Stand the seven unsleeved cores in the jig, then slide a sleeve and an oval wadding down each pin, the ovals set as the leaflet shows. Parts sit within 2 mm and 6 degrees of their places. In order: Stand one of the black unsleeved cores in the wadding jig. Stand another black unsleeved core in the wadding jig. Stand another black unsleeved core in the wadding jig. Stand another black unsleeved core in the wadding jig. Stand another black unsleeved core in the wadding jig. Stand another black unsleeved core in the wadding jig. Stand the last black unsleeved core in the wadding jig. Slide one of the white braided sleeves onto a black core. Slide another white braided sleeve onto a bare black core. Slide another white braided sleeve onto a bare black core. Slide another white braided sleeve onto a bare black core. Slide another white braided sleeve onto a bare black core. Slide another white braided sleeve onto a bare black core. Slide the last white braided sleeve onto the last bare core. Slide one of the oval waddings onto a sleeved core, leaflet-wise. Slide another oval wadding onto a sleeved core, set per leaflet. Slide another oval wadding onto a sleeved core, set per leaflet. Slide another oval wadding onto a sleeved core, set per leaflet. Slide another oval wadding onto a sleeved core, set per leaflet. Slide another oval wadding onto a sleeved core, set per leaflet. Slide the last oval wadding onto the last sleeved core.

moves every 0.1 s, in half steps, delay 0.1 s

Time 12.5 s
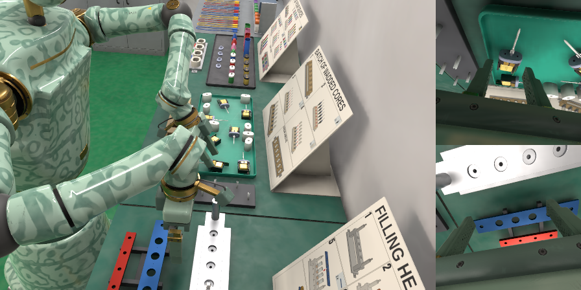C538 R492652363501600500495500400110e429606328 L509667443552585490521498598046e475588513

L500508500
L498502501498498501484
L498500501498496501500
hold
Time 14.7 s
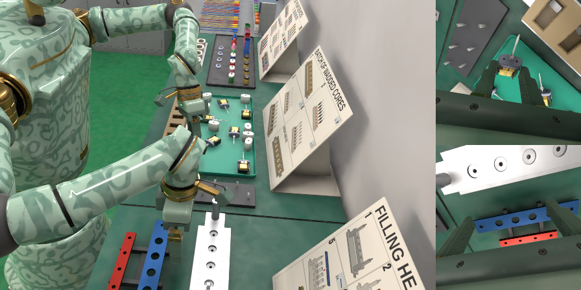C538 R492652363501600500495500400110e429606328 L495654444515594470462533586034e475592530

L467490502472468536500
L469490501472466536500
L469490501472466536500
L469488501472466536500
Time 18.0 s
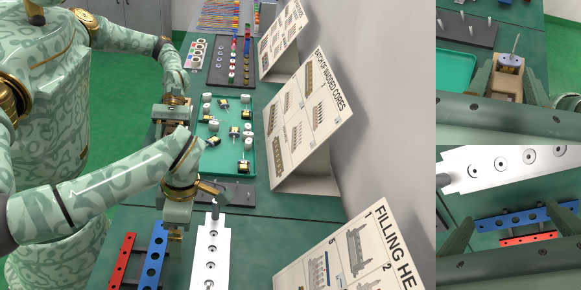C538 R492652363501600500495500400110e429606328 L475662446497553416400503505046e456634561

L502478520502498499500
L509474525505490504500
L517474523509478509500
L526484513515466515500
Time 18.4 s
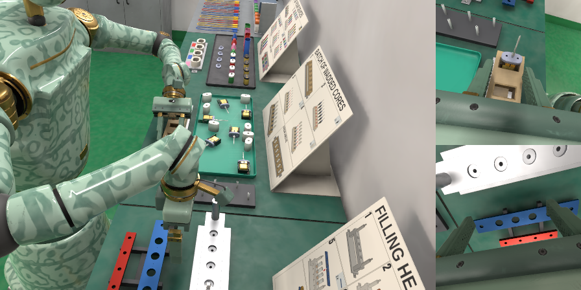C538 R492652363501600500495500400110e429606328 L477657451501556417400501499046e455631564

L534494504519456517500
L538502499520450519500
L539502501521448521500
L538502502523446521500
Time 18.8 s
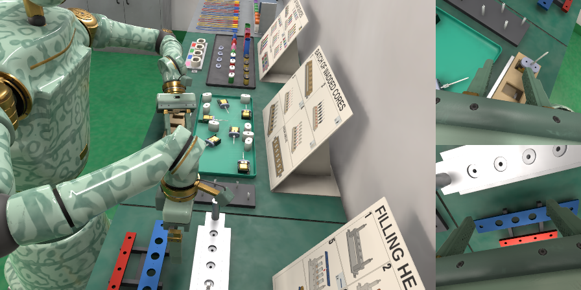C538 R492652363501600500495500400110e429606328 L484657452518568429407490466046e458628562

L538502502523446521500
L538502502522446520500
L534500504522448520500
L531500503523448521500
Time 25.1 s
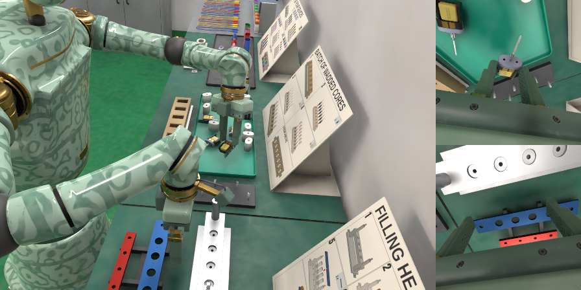C538 R492652363501600500495500400110e429606328 L518657451499597475572483433034e475618521

L469496515520550478500
L471496514521550479500
L471496514521550479500
L471494514518550479500
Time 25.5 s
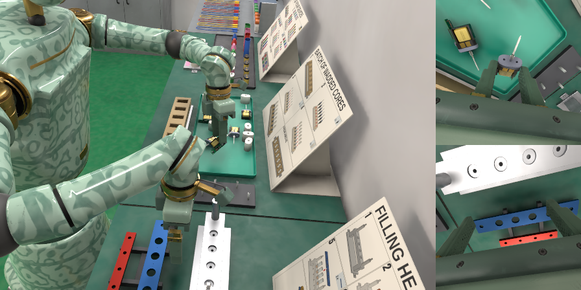C538 R492652363501600500495500400110e429606328 L511656454509599489538486409034e476613524

L470494512512552477500
L470494508507552476500
L469492506500552475500
L471492505492552477500
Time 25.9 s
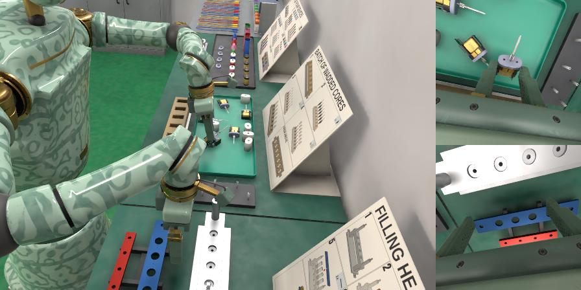C538 R492652363501600500495500400110e429606328 L505655457523597493498493400034e475609530

L470492503484552479500
L469492501480552481500
L466492501478552480500
L466490501478550480500
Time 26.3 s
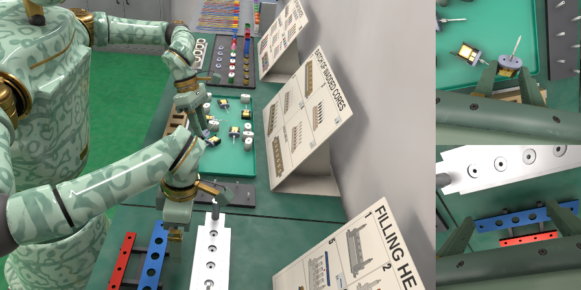C538 R492652363501600500495500400110e429606328 L499653457533590472458487410034e472613543

L466490501478550480500
L466492501478552480500
L464492501478552480500
L463490502478550480500
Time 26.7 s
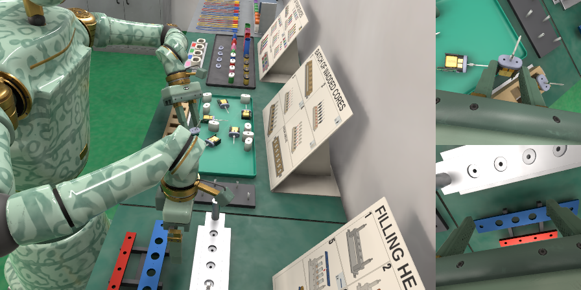C538 R492652363501600500495500400110e429606328 L491652457530579446425484436034e464621557

L462490501478550480500
L463490502478552480500
L461490503478552480500
L463492504479548482500
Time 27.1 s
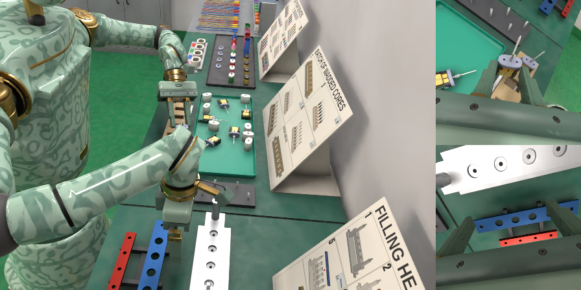C538 R492652363501600500495500400110e429606328 L483650458515564425405490471034e455626567

L468496504481542486500
L477508504488528491500
L487516501494516494500
L494512501
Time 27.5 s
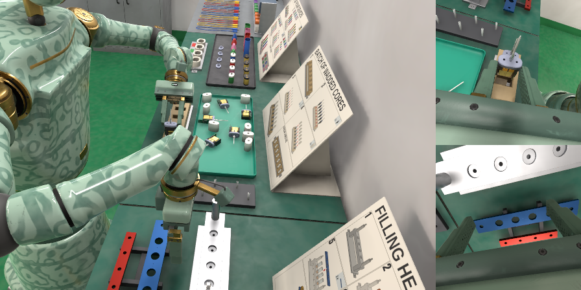C538 R492652363501600500495500400110e429606328 L477649458498553415400499501034e450629571

hold
L498498501500500500500
hold
L500502500
L500514500502502499500
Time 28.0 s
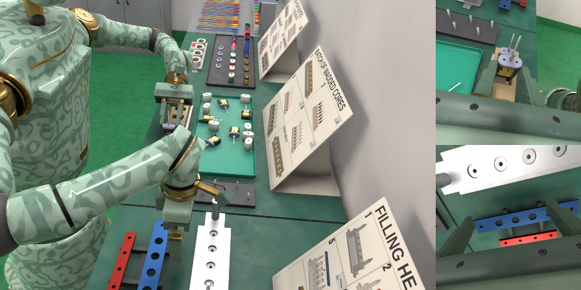C538 R492652363501600500495500400110e429606328 L476651459496552415400500505034e449629571

L500526500504502500500
L500534500
L500536500503500501500
L500532500502500499500
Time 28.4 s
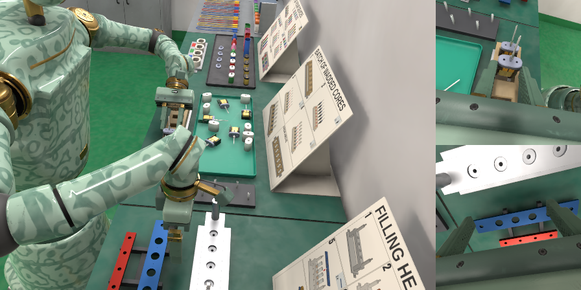C538 R492652363501600500495500400110e429606328 L476656459495554416400500506034e449631570

L498526501
L500516500
hold
hold
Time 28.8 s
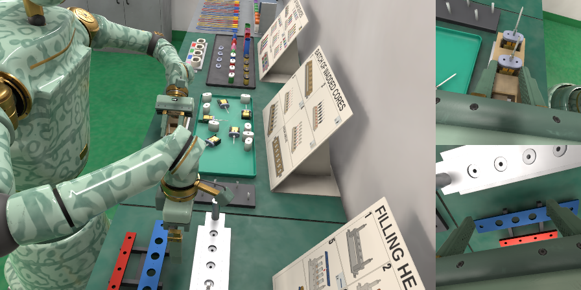C538 R492652363501600500495500400110e429606328 L476662459495555416400500506034e448633570

L498498501500500500512
L499498503
hold
L500496504
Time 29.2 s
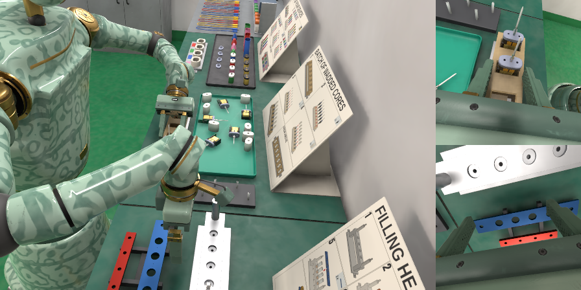C538 R492652363501600500495500400110e429606328 L476662459495555416400500506046e448633570

L500488509
L500480516502500499500
L504476523509502495500
L510474526517506493500
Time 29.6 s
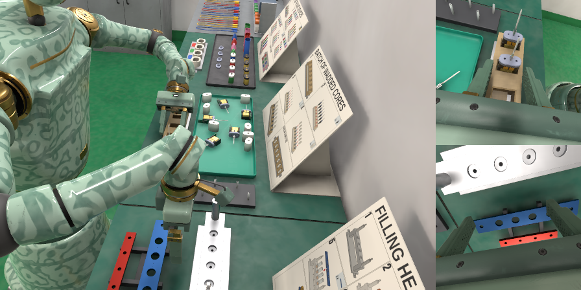C538 R492652363501600500495500400110e429606328 L476659461495556417400500506046e447632571

L518486520528510489500
L525500511540514485500
L529504507548516483500
L532504505548516480500
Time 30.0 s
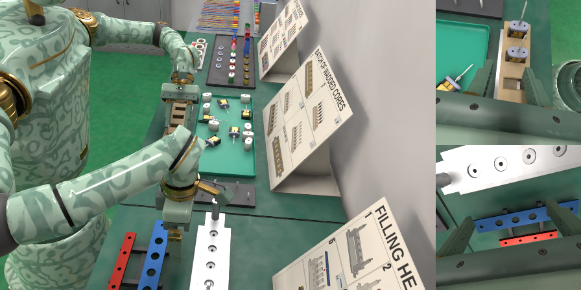C538 R492652363501600500495500400110e429606328 L481657465495574433401507515046e454623569

L533504507550516479500
L533502509550516479500
L533500509550516479500
L532500508551516481500
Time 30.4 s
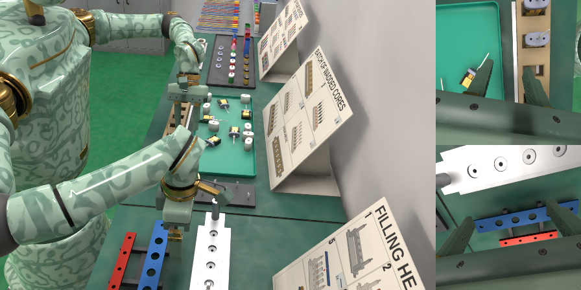C538 R492652363501600500495500400110e429606328 L488657467501594465406512531046e466610557

L532498508551514481500
L534496508550516479500
L534496508548516480500
L534496508548516480500
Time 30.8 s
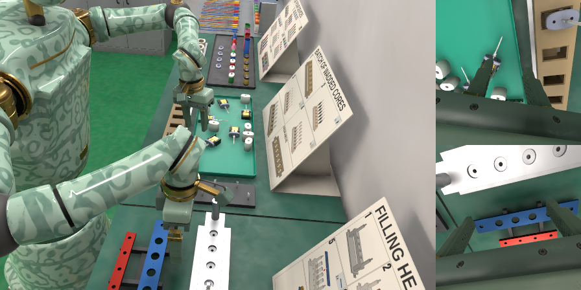C538 R492652363501600500495500400110e429606328 L496657469513599501412511547046e473595540

L534496508548516480500
L532498505547516481500
L527510503539514483500
L520524503527510487500
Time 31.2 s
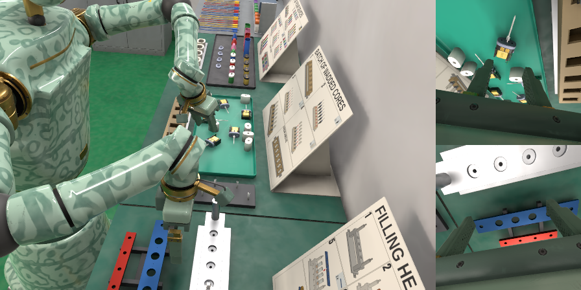C538 R492652363501600500495500400110e429606328 L504657470528590533420503559046e474585521

L511530503515506494500
L503528501506502499500
L498516501502500499500
L497504499
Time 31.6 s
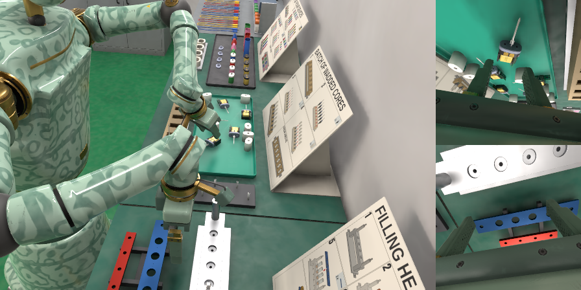C538 R492652363501600500495500400110e429606328 L506663471533585542422500562046e475586513

hold
hold
L500508500500502500500
L502518499501504502500
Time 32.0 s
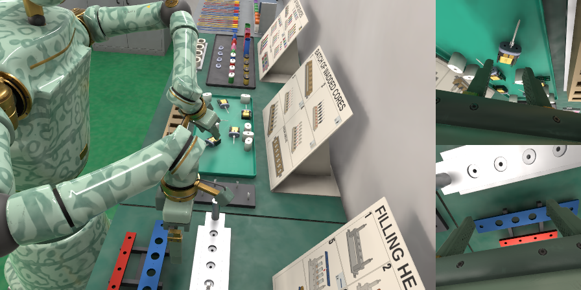C538 R492652363501600500495500400110e429606328 L506663471533585541422500562046e475586512

L502530499
L501536497
L501532497500502500500
L500524500
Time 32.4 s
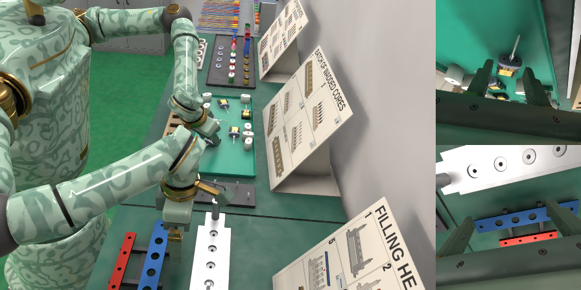C538 R492652363501600500495500400110e429606328 L506670470533585542423499564046e475590511

L498512501498500501500
L498502501497498499484
L498498501499496498500
hold
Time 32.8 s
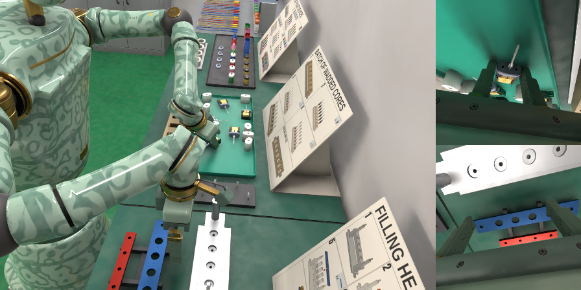C538 R492652363501600500495500400110e429606328 L506672470533585541423499563035e476592511

hold
hold
L500498500499500498492
hold
hold
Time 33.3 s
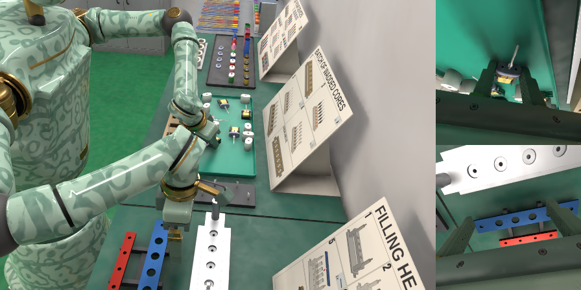C538 R492652363501600500495500400110e429606328 L506672470533585541422500563035e476592511

L498486501
L498468501498498501500
L491448500491496505500
L484436500482494508500
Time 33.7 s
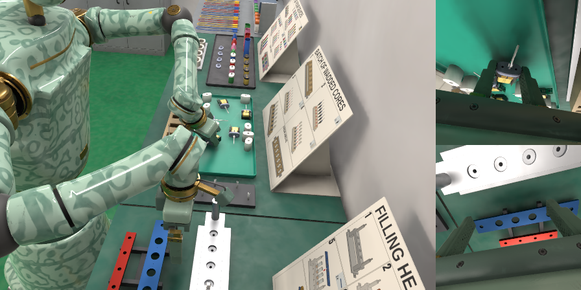C538 R492652363501600500495500400110e429606328 L506669470533585541422500562035e475590512

L475450500468490513500e499492572
L468470500457486517500
L463484500452482520500
L461488499448482522500
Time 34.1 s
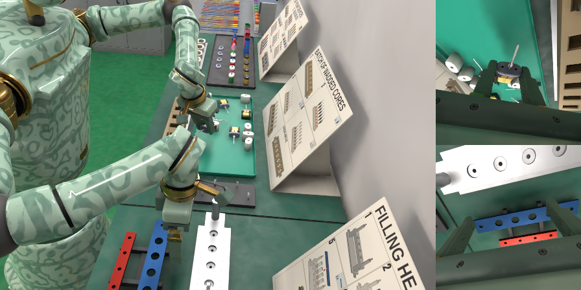C538 R492652363501600500495500400110e429606328 L501659470523595522417507556035e475588526

L460490497445482521500
L460488497445482521500
L461486496446482523500
L461484496446482523500
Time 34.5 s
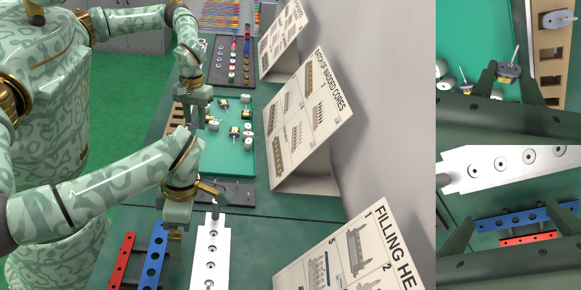C538 R492652363501600500495500400110e429606328 L493656469508599485409513540035e471599547

L461484496445482521500
L461482496444482522500
L462482498444482522500
L463480500445484521500
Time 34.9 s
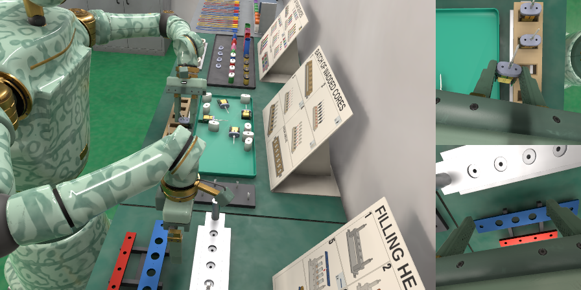C538 R492652363501600500495500400110e429606328 L485652468498585448403511522035e460613564

L467482498450484521500
L471486498455486518500
L479500500468490513500
L489510501482494508500
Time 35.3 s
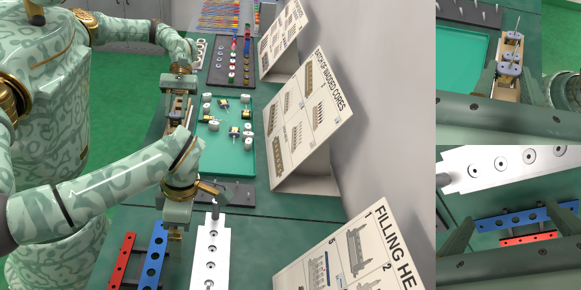C538 R492652363501600500495500400110e429606328 L478649468496560420400503507035e447624576

L496510500
hold
hold
hold
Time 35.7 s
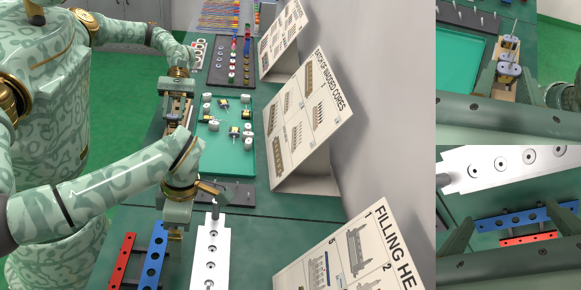C538 R492652363501600500495500400110e429606328 L476651468496553415400500504035e443627577

hold
hold
L499500498
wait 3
L498508501
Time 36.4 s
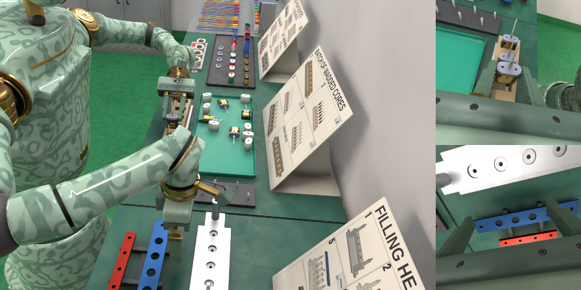C538 R492652363501600500495500400110e429606328 L476651468496553415400500504035e443627577

L498518501499500498500
L499526503501500497500
L499530503501500497500
L498530501
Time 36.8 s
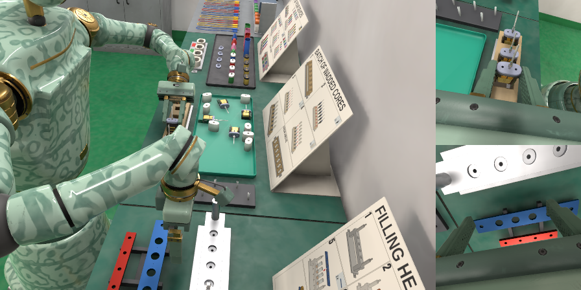C538 R492652363501600500495500400110e429606328 L476655469497553416400501505035e442628577

L498528501
L498522501
L500516500
L500510500
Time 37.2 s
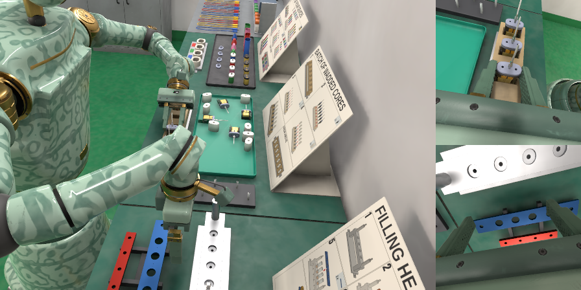C538 R492652363501600500495500400110e429606328 L476661469497553415400501505035e441630577

hold
hold
hold
L498498501500500500511
L499498503
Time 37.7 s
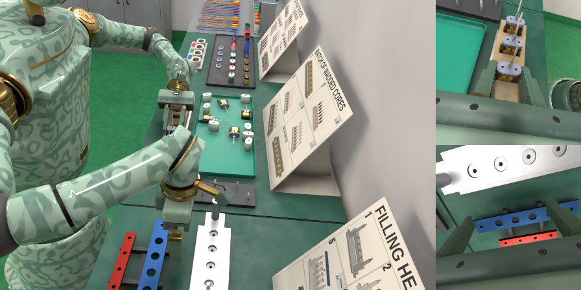C538 R492652363501600500495500400110e429606328 L476662469497553416400501505035e441631577

L499496503
L499496503
L500488509
L503480519502500499500
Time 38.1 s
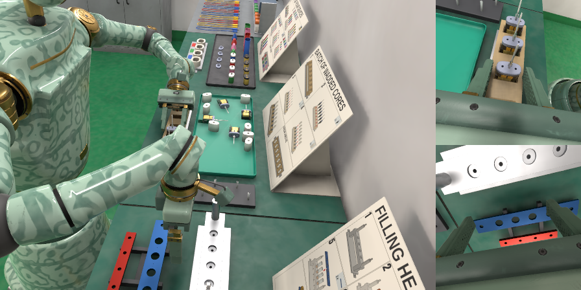C538 R492652363501600500495500400110e429606328 L476662469497553416400501505046e441631577

L513476527512500498500
L523476529524500498500
L538488520538500499500
L552500512549500498500
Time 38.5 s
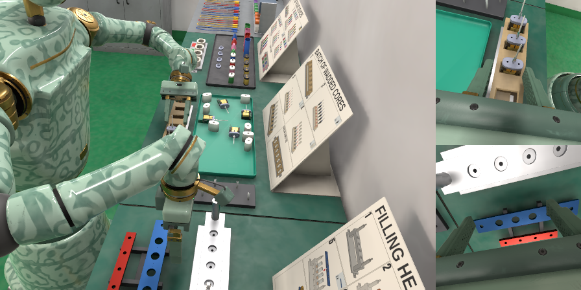C538 R492652363501600500495500400110e429606328 L479657474497561421400502505046e442625579

L560504510557500496500
L564502513560498497500
L564500513560498497500
L561500512560500497500
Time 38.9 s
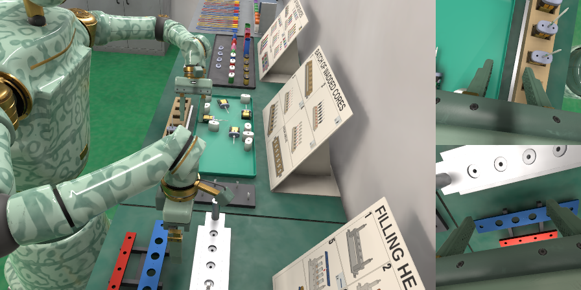C538 R492652363501600500495500400110e429606328 L492657477498587450400501505046e458615567

L561500512560500497500
L562498514559500495500
L562496514561500494500
L562494514562500496500
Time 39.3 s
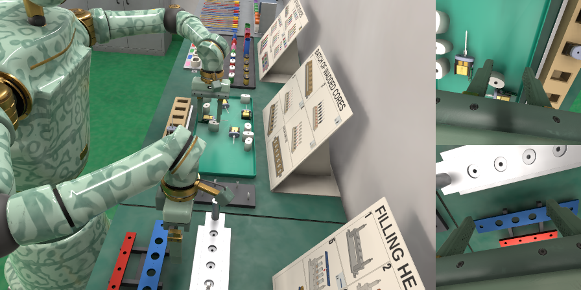C538 R492652363501600500495500400110e429606328 L506657480499600492400500505046e471601547

L562494514560500497500
L560496513557500496500
L551508510550500495500
L541522507539502497500
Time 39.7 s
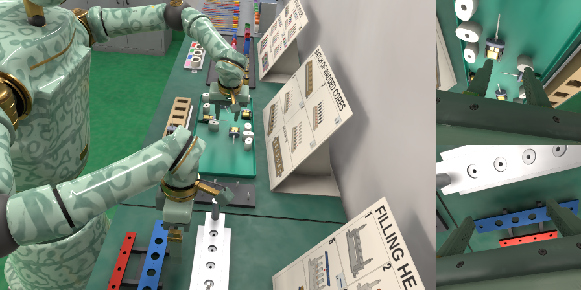C538 R492652363501600500495500400110e429606328 L519656483501594535400499504046e476590520

L523530504524502498500
L508530502
L501520502
hold
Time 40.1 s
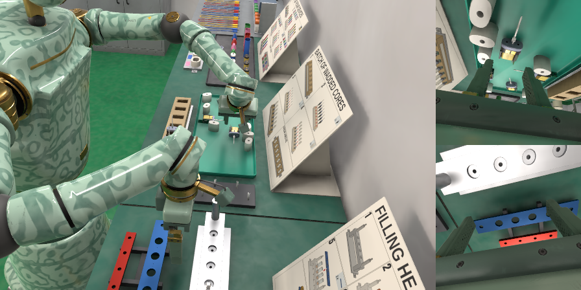C538 R492652363501600500495500400110e429606328 L525661484502585553400500504046e475595506

hold
hold
L499502489496500500470
L496504477491500500500
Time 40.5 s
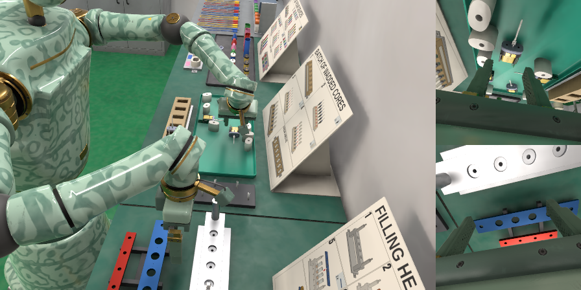C538 R492652363501600500495500400110e429606328 L525662484502585553400500505046e475595506

L496510463487500501500
L497516458484500500500
L497528470487500501500
L497538486
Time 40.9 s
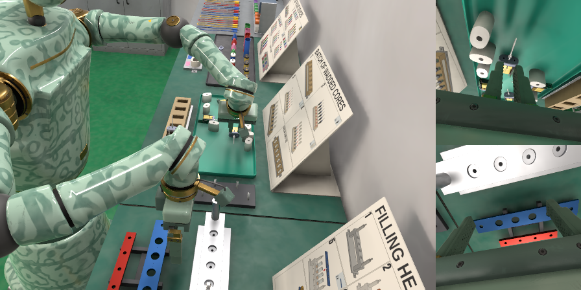C538 R492652363501600500495500400110e429606328 L525664478502589545400500505016e475597504

L498536497
L500528500
L500514500
hold
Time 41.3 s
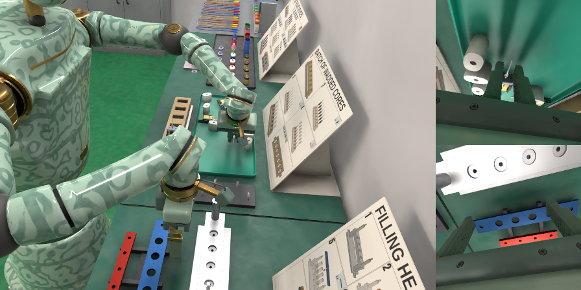C538 R492652363501600500495500400110e429606328 L525672476502591542400500505016e475602503

L498498501
L498498501500500500484
hold
hold
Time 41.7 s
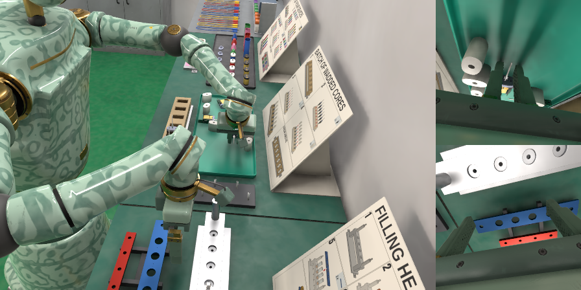C538 R492652363501600500495500400110e429606328 L524672476502591542400500505014e475603503

hold
hold
hold
L496498505
L492498507
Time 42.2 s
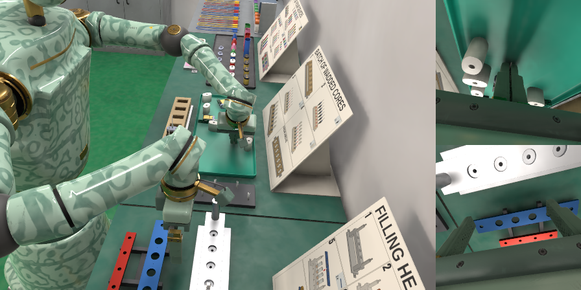C538 R492652363501600500495500400110e429606328 L524672476502591542400500505001e475603503

L493496508
L492496507
L496500505
L499502503500500500515
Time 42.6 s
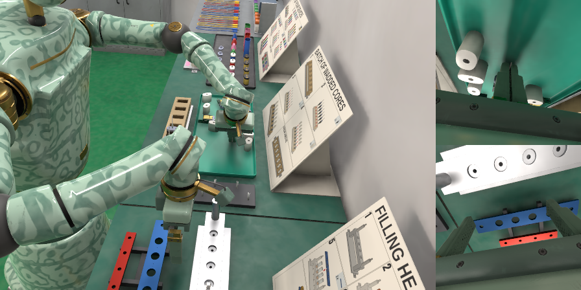C538 R492652363501600500495500400110e429606328 L523672477502591542400500505001e476602506

L498500501
hold
L499496498
L499494498
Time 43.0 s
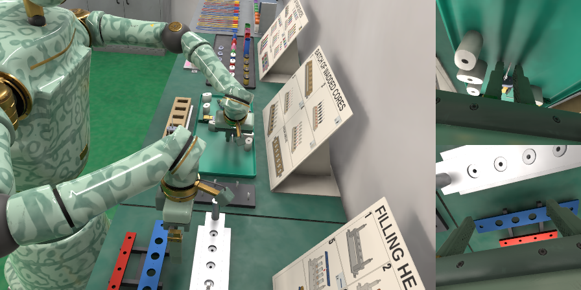C538 R492652363501600500495500400110e429606328 L523672477502591542400500505016e476602506

L500486500
L499476503500500500530
L498464505502500499500
L498458513504500500500
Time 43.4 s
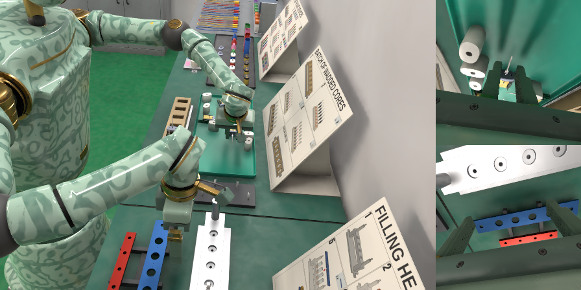C538 R492652363501600500495500400110e429606328 L523668478502591542400500505037e476600506

L499466528511500499500
L502480540516500500500
L502490537514500501500
L500494525511500499500
